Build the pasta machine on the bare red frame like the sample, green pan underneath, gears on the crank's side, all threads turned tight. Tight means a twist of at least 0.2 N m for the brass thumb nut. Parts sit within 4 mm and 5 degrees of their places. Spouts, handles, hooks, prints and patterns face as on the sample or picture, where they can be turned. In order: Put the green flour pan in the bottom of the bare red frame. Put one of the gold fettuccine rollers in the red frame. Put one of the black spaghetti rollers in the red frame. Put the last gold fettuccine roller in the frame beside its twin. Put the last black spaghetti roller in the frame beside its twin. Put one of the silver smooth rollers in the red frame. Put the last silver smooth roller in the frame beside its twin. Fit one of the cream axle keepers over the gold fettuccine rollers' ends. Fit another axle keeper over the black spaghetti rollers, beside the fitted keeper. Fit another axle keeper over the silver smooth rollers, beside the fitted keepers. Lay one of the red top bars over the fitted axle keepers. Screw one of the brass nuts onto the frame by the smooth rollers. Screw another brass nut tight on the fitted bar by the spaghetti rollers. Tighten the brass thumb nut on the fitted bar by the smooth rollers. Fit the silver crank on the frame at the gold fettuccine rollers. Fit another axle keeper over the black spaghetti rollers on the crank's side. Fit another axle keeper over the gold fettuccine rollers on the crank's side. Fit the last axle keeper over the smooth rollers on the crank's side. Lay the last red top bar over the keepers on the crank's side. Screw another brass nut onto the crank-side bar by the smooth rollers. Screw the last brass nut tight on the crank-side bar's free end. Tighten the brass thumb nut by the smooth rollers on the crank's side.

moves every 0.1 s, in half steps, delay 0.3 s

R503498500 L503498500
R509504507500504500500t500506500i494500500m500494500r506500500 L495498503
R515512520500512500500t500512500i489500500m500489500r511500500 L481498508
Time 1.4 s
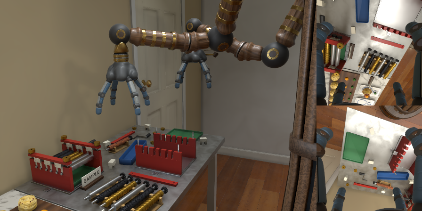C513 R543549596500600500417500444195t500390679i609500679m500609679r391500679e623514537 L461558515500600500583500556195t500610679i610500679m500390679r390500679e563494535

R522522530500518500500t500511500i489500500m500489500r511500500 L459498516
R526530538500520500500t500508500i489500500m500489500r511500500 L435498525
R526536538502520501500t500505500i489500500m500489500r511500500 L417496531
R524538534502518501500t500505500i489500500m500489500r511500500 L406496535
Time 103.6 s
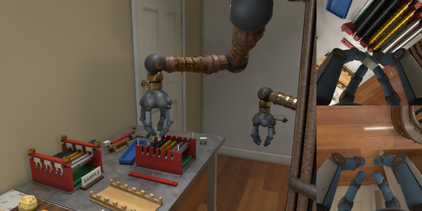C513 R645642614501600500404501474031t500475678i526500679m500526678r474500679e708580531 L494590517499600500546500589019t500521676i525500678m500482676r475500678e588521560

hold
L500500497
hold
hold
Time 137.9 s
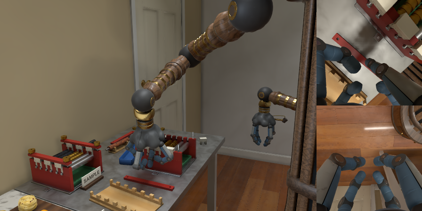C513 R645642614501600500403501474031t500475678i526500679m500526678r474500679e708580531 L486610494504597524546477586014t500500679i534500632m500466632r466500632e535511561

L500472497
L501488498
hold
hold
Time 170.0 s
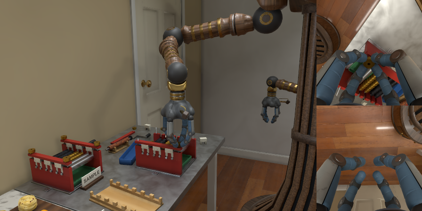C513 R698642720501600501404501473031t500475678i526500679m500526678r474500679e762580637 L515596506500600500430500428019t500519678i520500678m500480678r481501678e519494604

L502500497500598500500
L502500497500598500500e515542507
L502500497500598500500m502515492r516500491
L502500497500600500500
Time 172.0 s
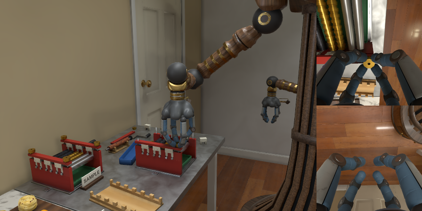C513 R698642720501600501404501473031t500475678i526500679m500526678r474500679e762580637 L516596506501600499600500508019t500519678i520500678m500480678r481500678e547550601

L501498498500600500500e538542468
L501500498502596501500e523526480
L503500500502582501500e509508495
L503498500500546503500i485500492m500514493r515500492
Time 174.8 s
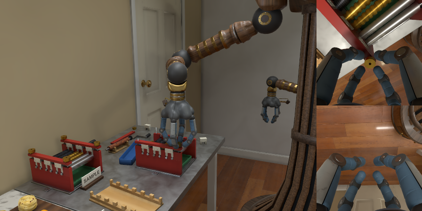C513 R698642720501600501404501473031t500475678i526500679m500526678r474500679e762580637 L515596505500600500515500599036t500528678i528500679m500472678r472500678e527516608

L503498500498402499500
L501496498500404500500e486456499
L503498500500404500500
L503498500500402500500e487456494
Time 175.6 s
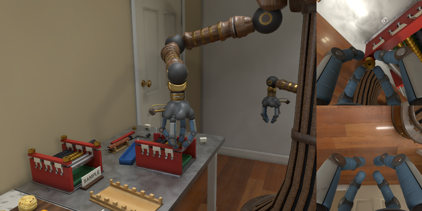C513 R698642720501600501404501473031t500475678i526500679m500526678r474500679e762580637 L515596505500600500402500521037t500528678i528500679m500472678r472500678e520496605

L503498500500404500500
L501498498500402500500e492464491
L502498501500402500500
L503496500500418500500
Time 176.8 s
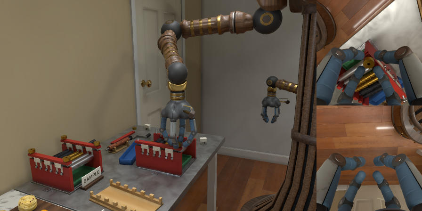C513 R698642720501600501404501473031t500475678i526500679m500526678r474500679e762581637 L515596506500600500464500407036t500528678i528500679m500473678r473500678e516483600

L503500500500540500500t500499499i495500497m500504498r503500498e504510508
L502500501500576500500t500496496i489501493m501510493r508500494
L502502501500592500500t500491492i483501488m502516488r515500489e507526513
L501498498502598501500i483501490m502515490r514499491
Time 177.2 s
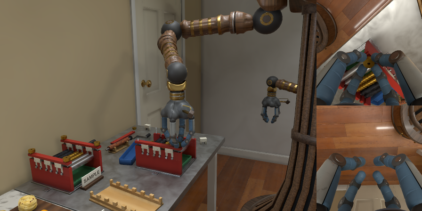C513 R698642720501600501404501473031t500475678i526500679m500526678r474500679e762580637 L515596506501600500452500412021t500520680i521499680m499479680r480500680e516484601

L501496498502598501500t500491495i484500491
L501496498499598502500m501514492e512536514
L503496500499598502500t500492496
L503496500502598501500m502515492e510532510
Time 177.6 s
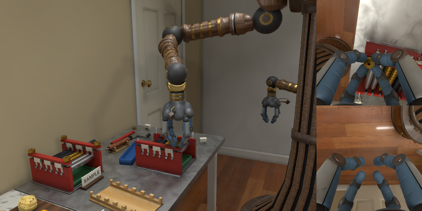C513 R698642720501600501404501473031t500475678i526500679m500526678r474500679e762580637 L515596506501600500406501467020t500519677i520500678m499480678r481500677e518491603

L501496498502598501500
L501496498502598501500
L501496498500598500500e514538508
L501496498500598500500i485502492
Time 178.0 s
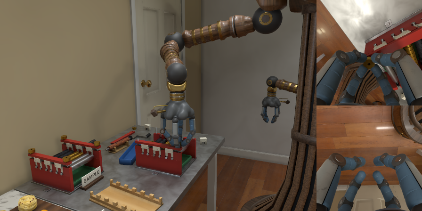C513 R698642720501600501404501473031t500475678i526500679m500526678r474500679e762580637 L515596506500600500409500541020t500519677i520499678m499480678r480500677e521499606

L501496498502598501500
L501496498502598501500e516540505
L501496498500598500500
L501496498500598500500
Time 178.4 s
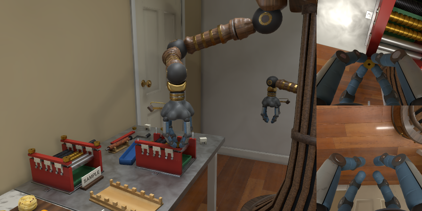C513 R698642720501600501404501473031t500475678i526500679m500526678r474500679e762580637 L515596506501600500461500592020t500519677i520500678m499480678r480500677e524509607

L500494500502598501500e519542502
L500496500502598501500
L501496498502600501500
L503494500500602500500t500491495m503513493r514498493e527550498
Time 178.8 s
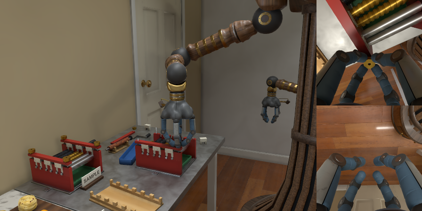C513 R698642720501600501404501473031t500475678i526500679m500526678r474500679e762580637 L515596506501600500535500594020t500520677i519500678m499480677r480501677e529519608

L502496501500602500500
L501496498502602501500
L501496498502602501500e531554489
L502496501502604501500
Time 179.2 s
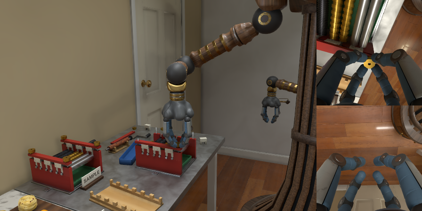C513 R698642720501600501404501473031t500475678i526500679m500526678r474500679e762580637 L515596506501600500591499542020t500520677i519500678m499481677r480500678e535531607

L502494501502606501500e536556483
L503496500502606501500
L503496500502606501500e543558475
L503494500502608501500
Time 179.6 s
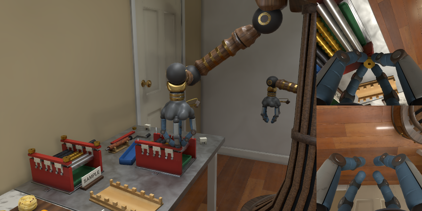C513 R698642719501600501404501473031t500475678i526500679m500526678r474500679e762580637 L515596506501600500593499464020t500520678i520501678m500481677r481500678e543544604

L503496500502608501500e543554468
L503496500500600503500
L503496500500562503500
hold
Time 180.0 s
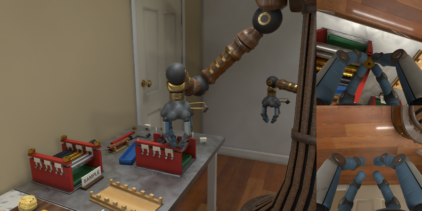C513 R698642720501600501404501473031t500475678i526500679m500526678r474500679e761580637 L515596506501600500537500407020t500520678i520501678m500481677r481500678e553557597

Lt500492496i487500493m502510495r510499494
Lt500494497i490499494m501508496r508499496
L503494500500500500500t500496498i492500496m501506497r506499497
Lt500498499i497500499m500502499r502500499
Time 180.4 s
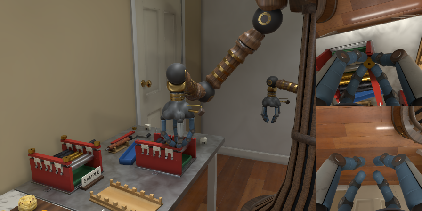C513 R698642720501600501404501473031t500475678i526500679m500526678r474500679e761580637 L515596506500600500510500401020t500520678i520501678m500480678r481500677e557562594

L503496500500494500500t500501500i500501500m500500499r499500500
L503496500500458500500i501500500m500499500e477474520
L503496500500420500500t500502500i501500500m500499500r499500500
L500496500500402500500t500502500i502499500m500498500r498500500e455444538
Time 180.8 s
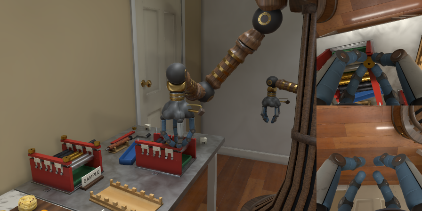C513 R698642720501600501404501473031t500475678i526500679m500526678r474500679e761580637 L515596506501600500512500401022t500521678i521501679m500479678r480500678e556561594

L501498498500398500500t500504500i506499500m500495500r495501500
L503498500498398499500t500505500i506499499m500495500r494501500e457442532
L503498500498398499500
L503498500498400499500i502500500m500497501e463442524
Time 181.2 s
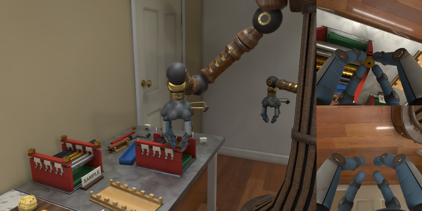C513 R698642720501600501404501473031t500475678i526500679m500526678r474500679e762580637 L515596506500600501572501431028t500524678i524501679m500477678r477500678e547550601

L502498497498400499500
L501496498500400500500t500500501e466442517
L503498500500398500500
L503498500498398499500e470442515
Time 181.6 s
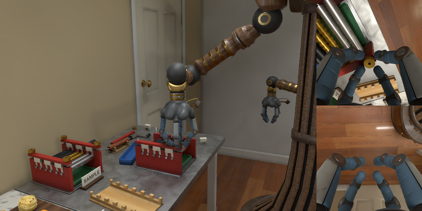C513 R698642720501600501404501473031t500475678i526500679m500526678r474500679e762580637 L515596506500600500599500512036t500528678i529500679m500472679r472500678e538537606

L503498500498400499500
L502496501500400500500
L503496500500398500500e475446503
L503496500498398499500
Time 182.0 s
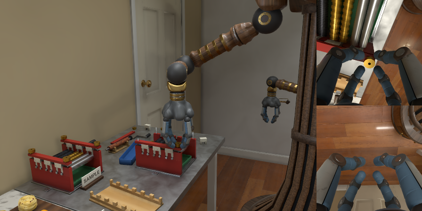C513 R698642720501600501404501473031t500475678i526500679m500526678r474500679e762580637 L515596506500600500570500572036t500528679i529500679m500472679r472500678e531525608

L503498500498400499500e479448501
L503498500500402500500
L501496498499404502500
L503498500500404500500e484454500
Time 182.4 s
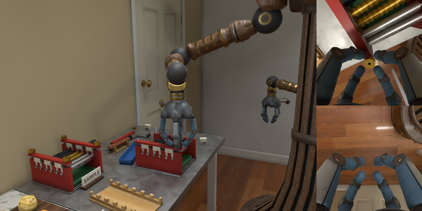C513 R698642720501600501404501473031t500475678i526500679m500526678r474500679e762580637 L515596506501600500499500600036t500528679i529500679m500472679r472500678e526513608

L503498500500404500500
L503498500500404500500
L503496500498404499500e488460496
L503498500498404499500
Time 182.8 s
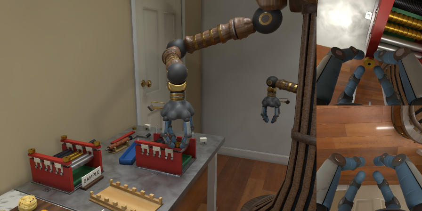C513 R698642720501600501404501473031t500475678i526500679m500526678r474500679e762580637 L515596506500600500431500573036t500528679i529500679m500472679r472500678e522503606

L500498500500404500500e489462494
L502498501500404500500
L503496500500404500500e491462493
L504498498498404499500
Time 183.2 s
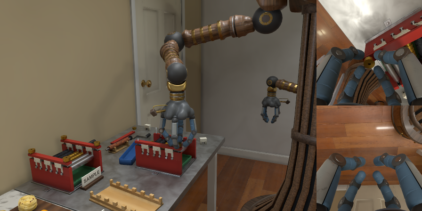C513 R698642720501600501404501473031t500475678i526500679m500526678r474500679e762580637 L515596506500600500400500507036t500528679i529500679m500472679r472500678e519495604

L503498500498404499500e493468492
L503498500500404500500
L501496498499404502500e493466489
L503498500500418500500
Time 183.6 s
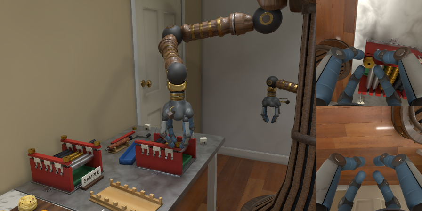C513 R698642720501600501404501473031t500475678i526500679m500526678r474500679e762580637 L515596506501600500422501438036t500528679i529500679m500472679r472500678e517487602

L502498501500456500500
hold
hold
hold
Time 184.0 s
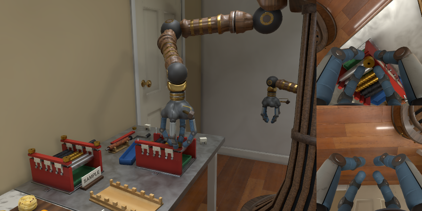C513 R698642720501600501404501473031t500475678i526500679m500526678r474500679e762580637 L515596506500600500467500406036t500528679i529500679m500472679r472500678e516482599

L504496498t500495500i496500500m500504500r503500501
Lt500489500i490500500m500510500r509500501
Lt500487500i488500500m500512500r511500500
L503498500500506500500t500494500i489500500m500508500
L503498500500540500500t500497498i498500499m500503498r503500499
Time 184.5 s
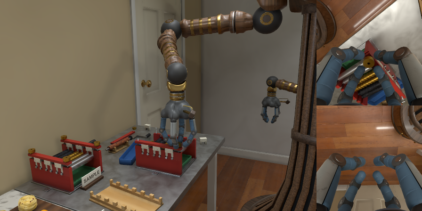C513 R698642720501600501404501473031t500475678i526500679m500526678r474500679e762580637 L515596506500600500467500406032t500525679i527500679m500474679r473500679e516482600

L503500500500576500500t500492495i492500495m500510494r509500495e505522509
L502500501500592500500t500488493i486501491m501517490r516499491
L503498500502594501500t500486492i482501489m501520488r519498489
L503498500502594501500m501520489e507530511
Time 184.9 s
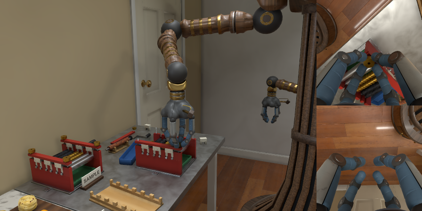C513 R699642720501600501404501473031t500475678i526500679m500526678r474500679e762580637 L515596505500600500448500415022t500520680i521500680m500478680r479501680e517484601

L503496500500596500500
L503496500500598500500e510532513
L503496500500598500500m502519489
L504496498502598501500
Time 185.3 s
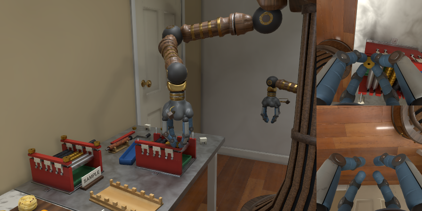C513 R698642720501600501404501473031t500475678i526500679m500526678r474500679e762580637 L515596506500600500404500471019t500518679i519499679m499479679r480501679e518492603

L504496498502598501500e511536509
L504496498499598502500
L504496498499598502500i484503491m503519490r518497490e516538512
L504496498500598500500
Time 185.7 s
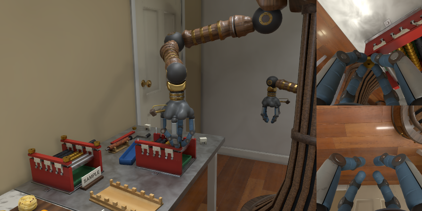C513 R698642720501600501404501473031t500475678i526500679m500526678r474500679e762580637 L515596506501600500410500544019t500518679i519499678m499479679r480501679e521500606

L502496497502598501500
L502496497502598501500e516542505
L502496497500596500500
L501496498500596500500e520544503
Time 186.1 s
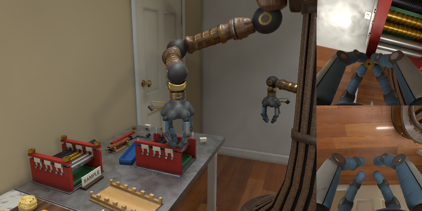C513 R698642720501600501404501473031t500475678i526500679m500526678r474500679e762580637 L515596506500600500465500594019t500519679i519500679m500480679r480501679e525510608

L501496498500598500500
L501496498502602501500e523548500
L501496498502602501500
L501496498500602503500e528552497
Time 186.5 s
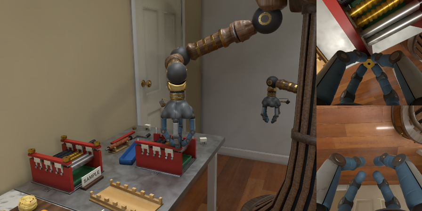C513 R698642720501600501404501473031t500475678i526500679m500526678r474500679e762580637 L516596506501600500538500592019t500519679i520500679m500480679r480501679e529520608

L501496498500602503500
L501496498500604500500e530554491
L501496498500604500500
L501496498502604501500
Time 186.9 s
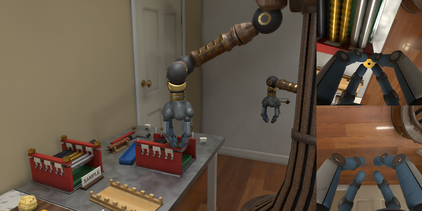C513 R698642720501600501404501473031t500475678i526500679m500526678r474500679e762580637 L516596506500600500592500538019t500519679i520500679m500480679r480501679e536532607

L501496498502606501500e539558480
L501496498502608501500
L500496500502608501500e542556472
L502496501500608503500
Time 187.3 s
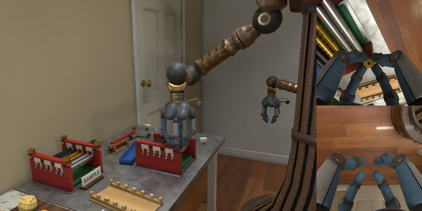C513 R698642720501600501404501473031t500475678i526500679m500526678r474500679e762580637 L516596505501600500587499451019t500519679i520501679m501480679r480501679e544546603

L503496500500602503500e543552468
L503496500502566501500
L503496500500524500500
hold
